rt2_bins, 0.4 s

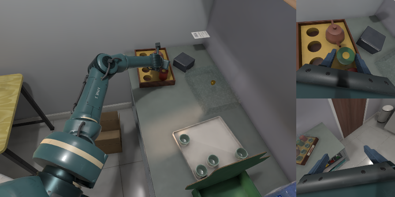R 455 -351 934, 77 2 -63, 3 -100 1, 110. L 95 924 732, 1 73 -69, 100 -1 0, 59. Base. Camera 275 107 1479, -18 58 -79, 95 33 2

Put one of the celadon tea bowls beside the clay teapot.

0 128 128 128 128 128 128 0 133 119 155 128 128 121 119 128 128 128
